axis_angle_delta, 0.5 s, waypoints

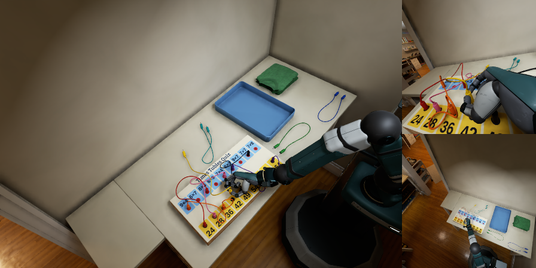R 447 -456 98, 81 -16 -56, -18 -98 2, 1, tips 18 35 106, 18 57 108, 6 45 63. Base. Camera 816 -186 1098, -42 -44 -79, -65 76 -8

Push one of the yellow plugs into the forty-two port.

position: 0.4 1.4 -2.2; rotation: -0.34 -0.94 0.00 4.5; gripper: 0.0; thumb: 0.2 1.6 -0.9; index: 0.3 -1.5 -0.9; middle: 0.0 0.0 0.0
base: 0.0 0.0 0.0
